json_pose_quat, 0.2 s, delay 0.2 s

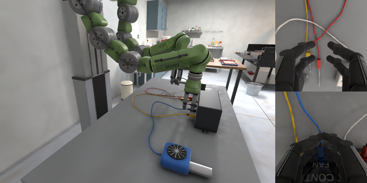R 574 -109 48, -5 0 -100, -2 100 0, 0, tips 18 -1 144, 18 7 148, -18 10 146, -18 -13 146. L 465 123 100, -3 0 -100, 1 100 0, 25, tips 18 21 147, 18 -20 147, -18 -21 147, -18 21 147. Base. Camera 602 -767 378, -39 84 -37, 91 42 0
{"right": {"position": [0.574, -0.109, 0.048], "rotation": [0.023, 0.010, -1.000, 0.000], "gripper": 0.000, "thumb": [0.018, -0.001, 0.144], "index": [0.018, 0.007, 0.148], "middle": [-0.018, 0.010, 0.146], "ring": [-0.018, -0.013, 0.146]}, "left": {"position": [0.465, 0.123, 0.100], "rotation": [0.014, -0.006, -1.000, 0.000], "gripper": 0.025, "thumb": [0.018, 0.021, 0.147], "index": [0.018, -0.020, 0.147], "middle": [-0.018, -0.021, 0.147], "ring": [-0.018, 0.021, 0.147]}, "base": [0.000, 0.000, 0.000]}

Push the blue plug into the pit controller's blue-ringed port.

{"right": {"position": [0.575, -0.110, 0.052], "rotation": [0.023, 0.009, -1.000, 0.001], "gripper": 0.024, "thumb": [0.018, -0.023, 0.147], "index": [0.018, 0.021, 0.146], "middle": [-0.018, 0.022, 0.146], "ring": [-0.018, -0.022, 0.146]}, "left": {"gripper": 0.026, "index": [0.018, -0.021, 0.147]}}
